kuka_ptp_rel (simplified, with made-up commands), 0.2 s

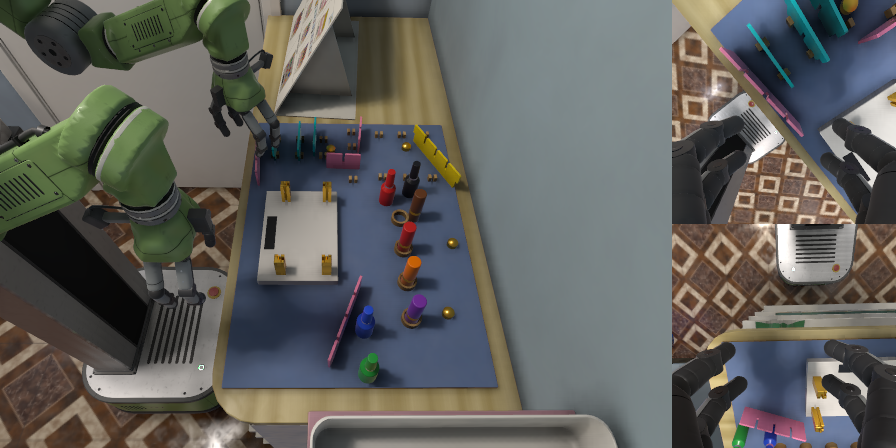R joints -2 -64 96 84 69 -159 -19, 338 -188 1047, 0 0 -100, 0 100 0, 81, tips 18 -52 147, 18 45 147, -18 45 147, -18 -45 147. L joints -14 -45 82 79 118 149 -85, 378 125 1001, 3 0 -100, 79 -61 2, 80, tips 18 52 147, 18 -45 147, -18 -45 147, -18 45 147. Torso joints 804. Base. Camera 531 -461 1570, 2 55 -83, 100 -1 2

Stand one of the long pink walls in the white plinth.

R: PTP_REL {A1 -0.13, A2 -0.09, A3 -0.27, A4 0.33, A5 -0.22, A6 0.20, A7 -0.07}
R: GRIP(63.1)
R: SET_thumb({thumb_x 0.0, thumb_y 6.2, thumb_z 0.0})
R: SET_index({index_x 0.0, index_y -6.6, index_z 0.0})
R: SET_middle({middle_x 0.0, middle_y -6.6, middle_z 0.0})
R: SET_ring({ring_x 0.0, ring_y 6.6, ring_z 0.0})
L: PTP_REL {A1 2.68, A2 2.61, A3 -8.11, A4 5.94, A5 0.67, A6 -0.57, A7 14.76}
L: GRIP(61.9)
L: SET_thumb({thumb_x 0.0, thumb_y -6.2, thumb_z 0.0})
L: SET_index({index_x 0.0, index_y 7.6, index_z 0.0})
L: SET_middle({middle_x 0.0, middle_y 7.6, middle_z 0.0})
L: SET_ring({ring_x 0.0, ring_y -7.6, ring_z 0.0})
SET_torso({t1 1.0})
